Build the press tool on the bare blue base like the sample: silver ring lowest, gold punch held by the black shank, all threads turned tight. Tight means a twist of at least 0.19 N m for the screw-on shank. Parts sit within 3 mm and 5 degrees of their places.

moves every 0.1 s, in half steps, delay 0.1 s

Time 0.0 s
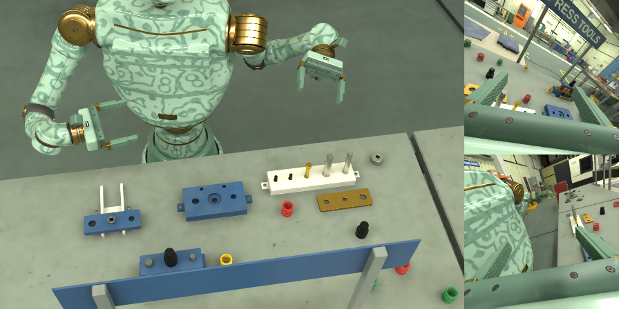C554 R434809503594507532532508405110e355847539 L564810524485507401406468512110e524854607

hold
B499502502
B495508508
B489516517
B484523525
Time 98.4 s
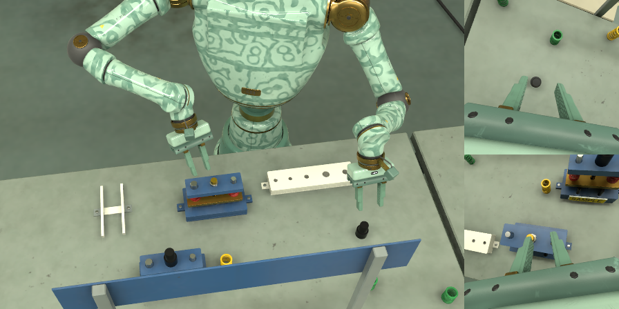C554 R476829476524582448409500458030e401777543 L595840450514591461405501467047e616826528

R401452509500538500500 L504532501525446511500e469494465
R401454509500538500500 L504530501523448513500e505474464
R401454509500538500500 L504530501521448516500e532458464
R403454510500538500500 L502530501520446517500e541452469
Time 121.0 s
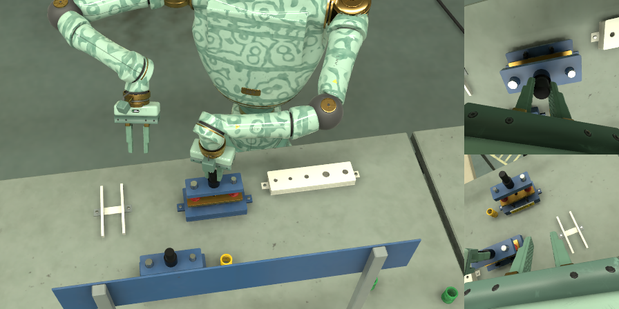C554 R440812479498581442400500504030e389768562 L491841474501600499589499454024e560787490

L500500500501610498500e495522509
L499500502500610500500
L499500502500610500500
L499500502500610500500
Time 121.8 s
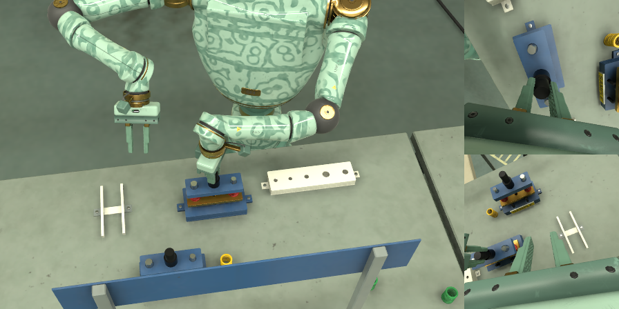C554 R440812479498581442400500504030e389768562 L491841474502600499447500415024e558794494

L500500503500610500500
L500500503500610500500
L499500502501610498500
L499500502501610498500
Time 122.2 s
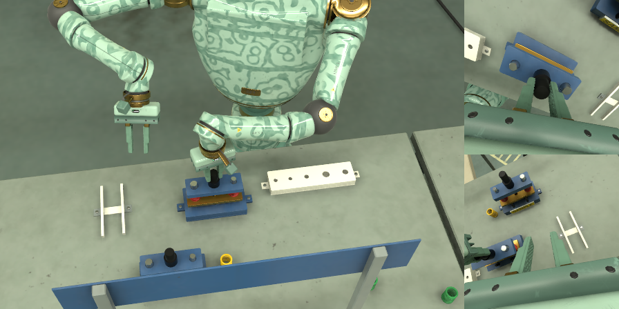C554 R440812479498581442400500504030e389768562 L491841474502600499402501482024e558797495

L500500503500612500500e492518512
L500500503500612500500
L500500503500610500500
L502500501500610500500
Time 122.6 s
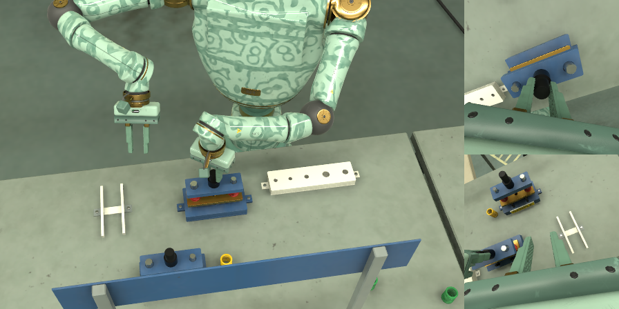C554 R440812479498581442400500504030e389768562 L491841475502600499421502561024e556801497

L502500501500610500500
L502500501500610500500e491516513
L502500501500610500500
L502500501500610500500
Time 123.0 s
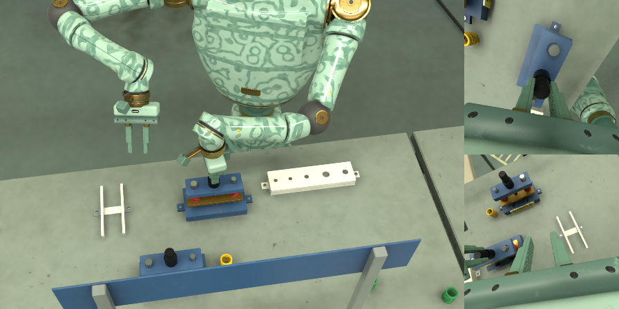C554 R440812479498581442400500504030e389767562 L491842475502600499491501600024e555803500

L502500501500586500500
L502500501500542500500
L500498500500512500500
hold
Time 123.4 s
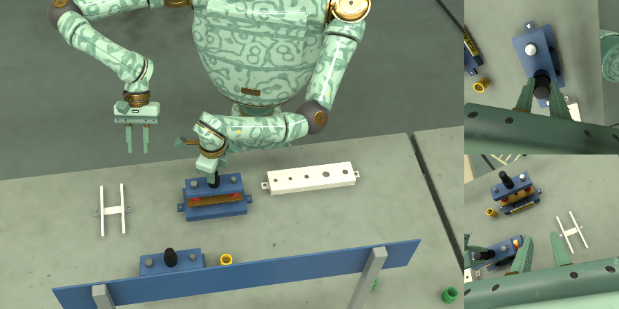C554 R440812479498581442400500504030e390767562 L491842475502600499539500592024e554804500

hold
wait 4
L500498500500500500513
hold
hold
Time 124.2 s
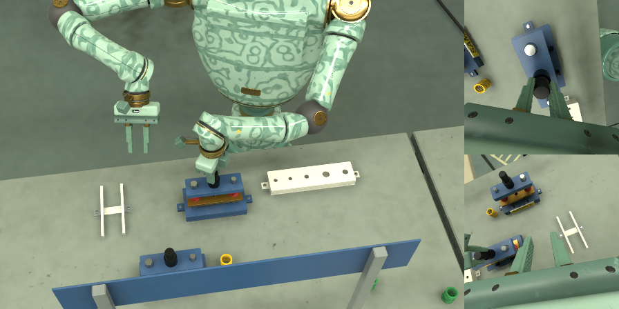C554 R440812479498581442400500504030e390767562 L491842475502600499540500592037e554804500

hold
L502498501500474500500
L502498501500430500500
L502500501500400500500e504494493
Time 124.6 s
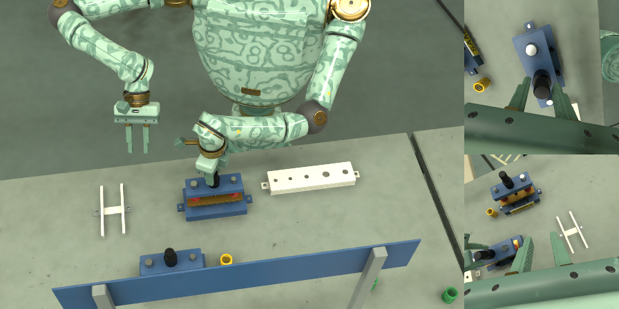C554 R440812479498581442400500504030e390767562 L491841475502600500526500597037e555803500

L502500501500392500500
L502500501500390500500
L500498500500388500500
L500498500500390500500e504490493
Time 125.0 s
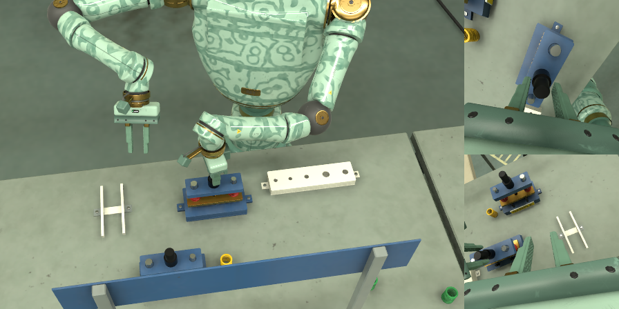C554 R440812479498581442400500504030e389768562 L491841475502600500447501585037e556801497

L500498500498390499500
L502500501498390499500
L502500501500390500500
L502498501500388500500e504490493
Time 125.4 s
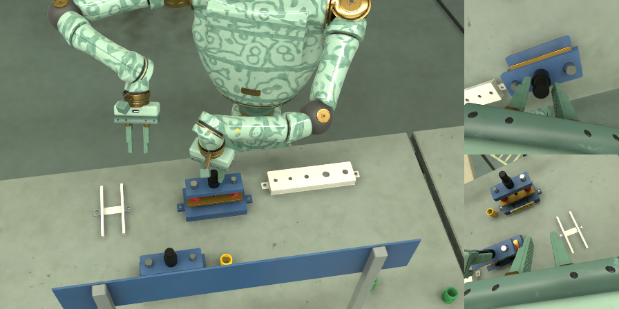C554 R440812479498581442400500504030e389768562 L491841474502600499402502519037e557798495

L500498500500390500500
L499500502500390500500
L500500500500390500500
L502500501500390500500
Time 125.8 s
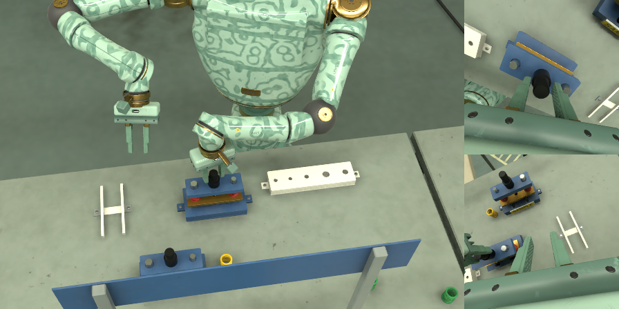C554 R440812479498581442400500504030e389768562 L491841474502600500427501432037e558795494

L502498501500390500500e504486493
L502498501500388500500
L500498500498388499500
L500498500498388499500
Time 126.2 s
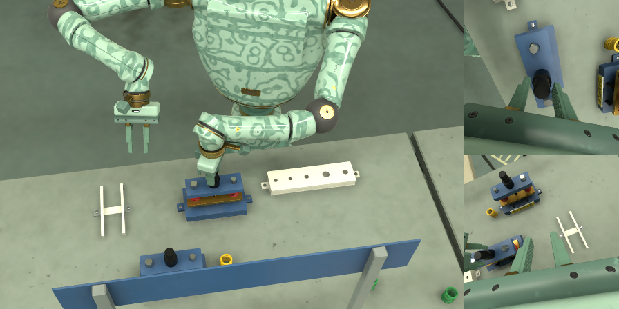C554 R440812479498581442400500504030e389768562 L491841474502600499491499400037e559791492

L502498501500390500500e504488495
L502500501499390502500
L500500500499390502500
L500498500500390500500
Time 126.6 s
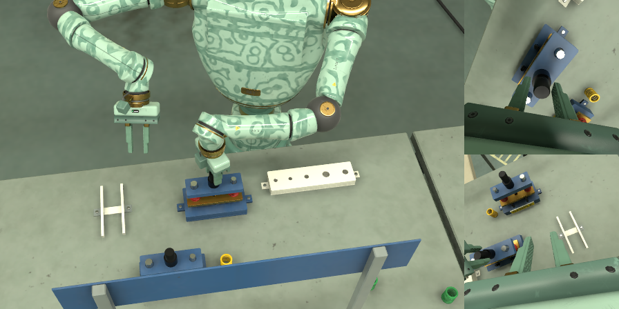C554 R440812479498581442400500504030e389768562 L491841474502600498567498426037e559788491

L502498501502390501500
L502498501500388500500
L502500501500390500500e501486496
L499500502500390500500
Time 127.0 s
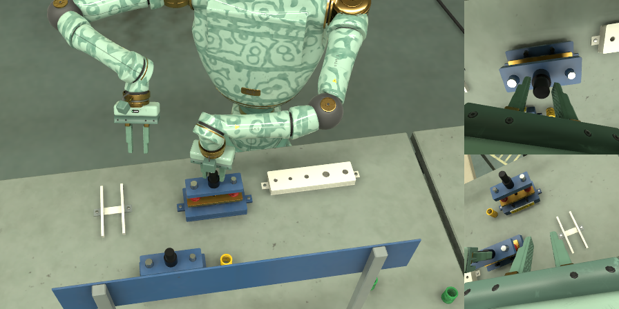C554 R440812479498581442400500504030e389768562 L491841474502600499600498500037e560783489

L500500500500390500500
L500498500500414500500
L502498501500458500500
hold
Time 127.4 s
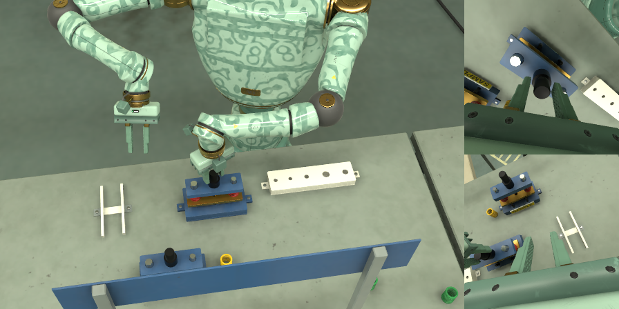C554 R440812479498581442400500504030e389768562 L491841474501600499577499564037e559780489

hold
L500500500500502500463
hold
hold
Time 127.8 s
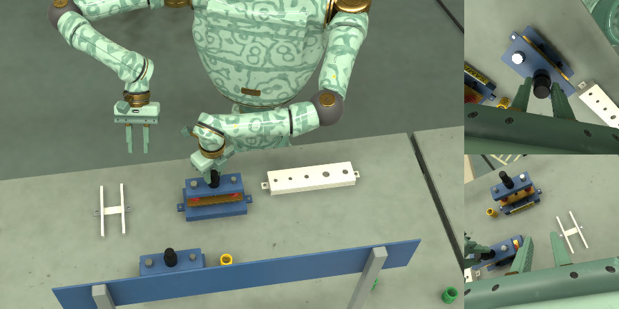C554 R440812479498581442400500504030e389768562 L491841474501600499577499564024e560780489

hold
L500500500500524500500
L500500500500568500500
L500500500500600500500
